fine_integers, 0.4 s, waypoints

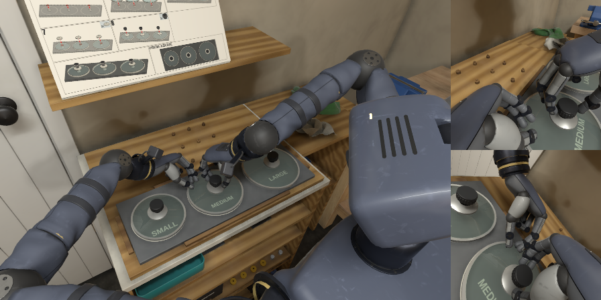R 439 22 82, 0 -1 -100, 93 38 -1, 35, tips 15 21 124, 24 70 125, 6 72 126, -10 41 59, -22 40 54. L 486 73 56, -47 -47 -75, -70 72 -1, 7, tips 15 -35 125, 23 -58 125, 6 -57 124, -10 -40 66, -21 -39 59. Base. Camera 11 306 671, 59 -43 -68, -54 -84 5
43928,2160,8188,-17535,-26066,130,3465,1471,2124,12373,2365,7017,12506,625,7161,12553,-1005,4086,5925,-2185,4001,5395,48596,7315,5610,9122,-22685,3637,745,1516,-3502,12465,2349,-5806,12544,624,-5688,12387,-959,-3979,6590,-2121,-3929,5938,0,0,0

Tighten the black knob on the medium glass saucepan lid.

43936,2234,8212,-16048,-27003,44,2928,1477,2374,12471,2336,6911,12571,621,6553,12549,-947,4029,6650,-2097,3949,5979,48386,7325,5147,9098,-22647,3514,858,1516,-3492,12466,2360,-5851,12590,622,-5952,12665,-962,-3983,6669,-2104,-3937,5939,-1,1,-1
